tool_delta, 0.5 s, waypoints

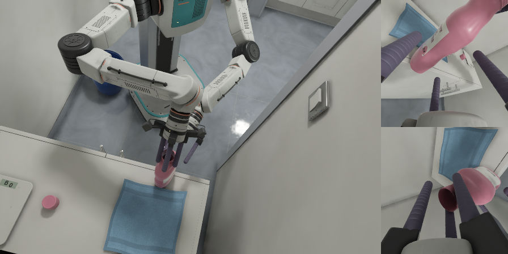R 37 802 234, -17 69 -70, -76 36 54, 49. L 63 937 322, -50 16 -85, -50 -86 14, 116. Camera 1046, 13 90 42, 99 -14 0

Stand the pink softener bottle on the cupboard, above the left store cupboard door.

R500500500500499500491 L500500572500500500500
